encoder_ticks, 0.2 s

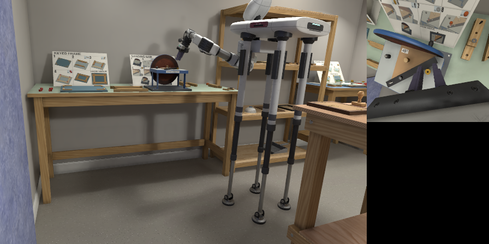R joints -80 109 72 100 88 87 -38, 742 252 1070, 38 21 -90, 27 -96 -11, 24. Torso joints 568. Base. Camera -1113 1621 1111, 76 -60 -25, -61 -79 5
1133,3292,2871,3191,3050,3039,1612,24,568,0,0,2048

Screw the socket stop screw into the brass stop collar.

1218,3326,2873,3098,3019,3080,1823,24,568,0,0,2048
